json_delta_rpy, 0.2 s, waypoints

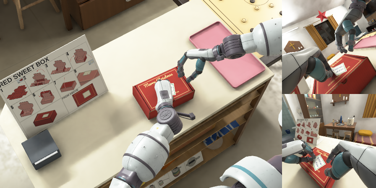R 671 -48 129, -15 55 -82, 96 26 0, 20, tips 21 37 153, 30 78 154, 5 78 155. L 678 74 100, 48 -19 -86, -79 32 -52, 0, tips 22 -50 152, 25 -65 155, 8 -56 78. Base. Camera -32 662 1627, 42 -29 -86, -55 -84 1

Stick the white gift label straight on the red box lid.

{"right": {"position": {"x": 0.1, "y": 0.2, "z": 0.1}, "rotation": {"roll": -0.2, "pitch": -0.1, "yaw": 0.1}, "thumb": {"thumb_x": 0.2, "thumb_y": 0.3, "thumb_z": -0.5}, "index": {"index_x": 0.0, "index_y": 0.3, "index_z": -0.6}, "middle": {"middle_x": -0.2, "middle_y": -0.2, "middle_z": -0.7}}, "left": {"position": {"x": 0.5, "y": 0.2, "z": 1.1}, "rotation": {"roll": -0.3, "pitch": -0.5, "yaw": 0.0}, "thumb": {"thumb_x": 5.8, "thumb_y": -11.2, "thumb_z": -3.8}, "index": {"index_x": 1.1, "index_y": 10.0, "index_z": -3.3}, "middle": {"middle_x": 0.0, "middle_y": 0.4, "middle_z": 0.4}}, "base": {"forward": 0.1, "left": 0.0, "turn_left": 0.0}}
